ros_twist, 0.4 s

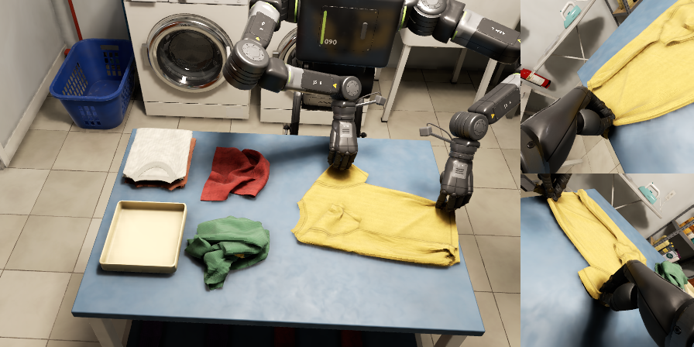R 352 38 30, 0 0 -100, 99 14 0, 0, tips 15 41 124, 22 50 126, 3 49 126, -13 47 121, -28 49 109. L 467 297 32, 0 0 -100, -99 12 0, 0, tips 13 -45 124, 22 -51 126, 2 -52 126, -12 -47 122, -28 -49 109. Base. Camera 1363 -101 1034, -68 -7 -73, -12 99 2

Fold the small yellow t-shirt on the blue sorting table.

right_twist: {linear: {x: -0.033, y: -0.037, z: 0.002}, angular: {x: 0.00, y: 0.00, z: 0.13}}
right_gripper: {position: 0.000}
right_thumb: {thumb_x: 0.000, thumb_y: 0.000, thumb_z: 0.000}
right_index: {index_x: 0.000, index_y: 0.000, index_z: 0.000}
right_middle: {middle_x: 0.000, middle_y: 0.000, middle_z: 0.000}
right_ring: {ring_x: 0.000, ring_y: 0.000, ring_z: 0.000}
right_little: {little_x: 0.000, little_y: 0.000, little_z: 0.000}
left_twist: {linear: {x: -0.068, y: -0.025, z: 0.000}, angular: {x: -0.01, y: 0.00, z: 0.13}}
left_gripper: {position: 0.000}
left_thumb: {thumb_x: 0.000, thumb_y: 0.000, thumb_z: 0.000}
left_index: {index_x: 0.000, index_y: 0.000, index_z: 0.000}
left_middle: {middle_x: 0.000, middle_y: 0.000, middle_z: 0.000}
left_ring: {ring_x: 0.000, ring_y: 0.000, ring_z: 0.000}
left_little: {little_x: 0.000, little_y: 0.000, little_z: 0.000}
cmd_vel: {linear: {x: 0.000, y: 0.000}, angular: {z: 0.000}}
